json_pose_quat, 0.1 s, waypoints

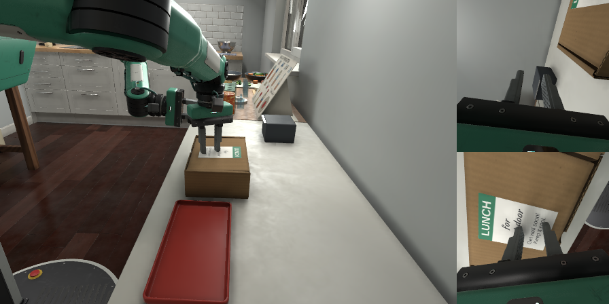R 586 32 84, 1 0 -100, -95 -31 -1, 31. L 579 186 143, 99 -12 -10, -10 1 -100, 30. Base. Camera 546 -657 383, 12 90 -41, 99 -11 4
{"right": {"position": [0.586, 0.032, 0.084], "rotation": [0.003, -0.809, 0.587, -0.005], "gripper": 0.031}, "left": {"position": [0.579, 0.186, 0.143], "rotation": [0.447, -0.492, 0.554, -0.502], "gripper": 0.030}, "base": [0.000, 0.000, 0.000]}

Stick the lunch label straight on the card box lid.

{"right": {"position": [0.586, 0.032, 0.080], "rotation": [0.001, -0.810, 0.587, -0.003], "gripper": 0.030}, "left": {"position": [0.579, 0.186, 0.142], "rotation": [0.445, -0.488, 0.560, -0.500]}, "base": [0.000, -0.001, 0.000]}
